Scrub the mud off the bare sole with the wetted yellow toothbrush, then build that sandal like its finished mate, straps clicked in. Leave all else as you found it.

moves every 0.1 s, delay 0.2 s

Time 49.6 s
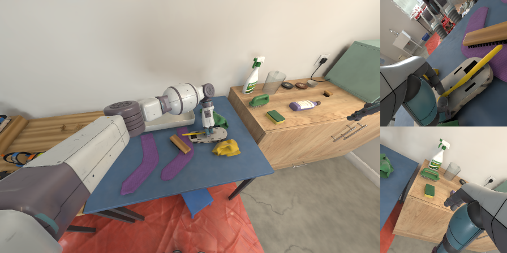C548 R653582318501600500505500600119t521486652i530630654m506630655e629446217 L530656378521598499493503600000t525456634i527429636m508444578e442581333 E503549

L527502503e528499500
L525502503500500500500e527499500
L518502502e520498499
L504503500
L491503499
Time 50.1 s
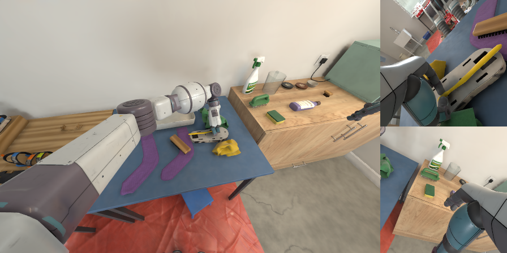C548 R653582317501600499505500600119t521486652i530630654m506630655e629446216 L540656379521598498493503600000t526456634i527429635m508444578e453579333 E503549

L479503497t501490495
L473503497
L475503497
L481502498
L495502499
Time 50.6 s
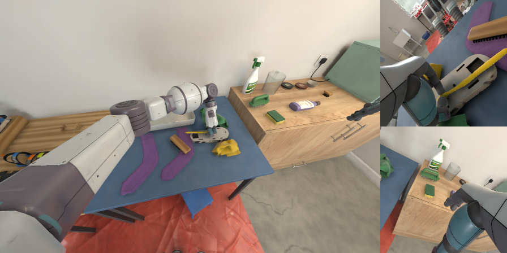C548 R653582318501600500505500600119t521486652i530630654m506630655e629447216 L533656378521598499493502600000t524456633i527429636m508444578e447580333 E503549

L509501501
L521501503e523496502
L526501504
L525501503
L518502502
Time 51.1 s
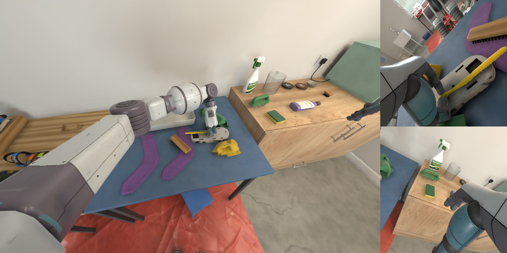C548 R653582317501600500505500600119t521486652i530630654m506630655e629446217 L536656379521598499493503600000t525456633i527429636m508444578e447580333 E503549

L504502500
L490502498
L478503498
L473503497
L475502497e473500500
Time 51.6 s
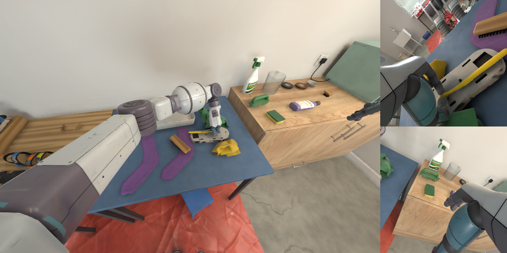C548 R653582317501600500505500600119t521486652i530630654m506630655e629447217 L538656379521598499493503600000t524456633i527429636m508444578e453580333 E503549

L481501498
L489494499
L498487498
L509483497500498500500
L518484495499497500500
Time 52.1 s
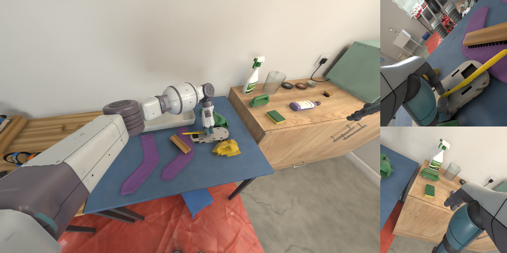C548 R653582317501600500505500600119t521486652i530630654m506630655e629447216 L529654377521598499493503600000t524456633i527429636m508444578e442580333 E503549

L526486492499495500500
L532487491500494500500e512495502
L530489491500495500500
L526490493500496500500
L515495495
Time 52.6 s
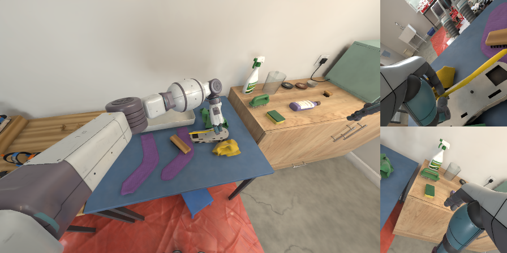C548 R653582317501600499505500600119t521486652i530630654m506630655e629446216 L541647374521598500485503599000t525456633i527429636m508444578e445578334 E503549

L505499498500499499500
hold
hold
L481493501500494500500
L463487502500487500500e447497499
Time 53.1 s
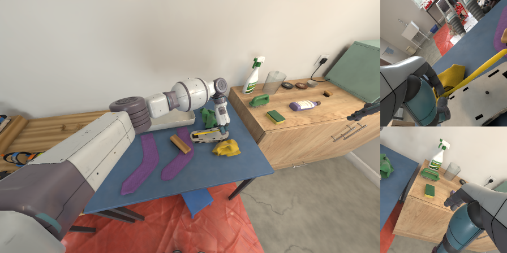C548 R653582317501600500505500600119t521486652i530630654m506630655e629447216 L547645372521598501482503598000t525456633i527429636m508444578e448577334 E503549

L449483503500483500500e433496495
L446483502499483500500e433496491
L445484503499482499500e433497487
L446485503499482499500e435496483
L447485503499482500500e439494480
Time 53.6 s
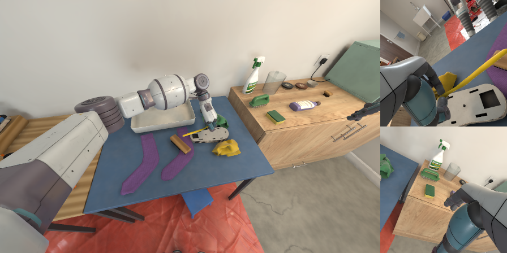C548 R653581317501600500505500600119t521486652i530630654m506630655e630446216 L526637374519598506458502591000t525456633i527429636m508444578e423576332 E503549

L447487502499482500500e443494477
L446489502499482500500e445494474
L446490503500481500500e447493473
L447492502499482500500e450493471
L447493502499482500500e454492469
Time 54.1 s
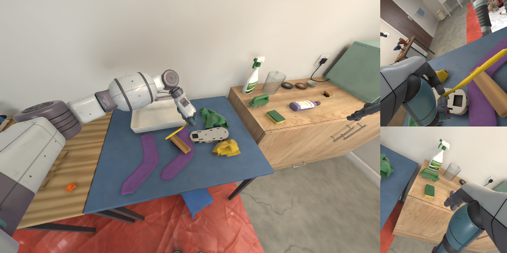C548 R653582318501600500505500600119t521486652i530630654m506630655e629447216 L496630376516598513430503571000t525456633i527429636m508444578e390573321 E503549

L447493503500482500500e456491467
L447495503500482500500e459491467
L447497502499482500500e462491467
L447496503499482500500e465490466
L448499503500482500500e467490465
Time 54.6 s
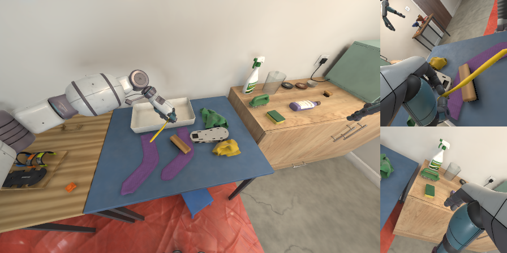C548 R653582317501600500505500600119t521486652i530630654m506630655e629447216 L468627377511598517410503543000t525456633i527429636m508444578e366568304 E503549

L448500503500482500500e470490465
L448501502500482500500e472490465
L448500503500482500500e475488466
L448502502500481500500
L448501503500481500500
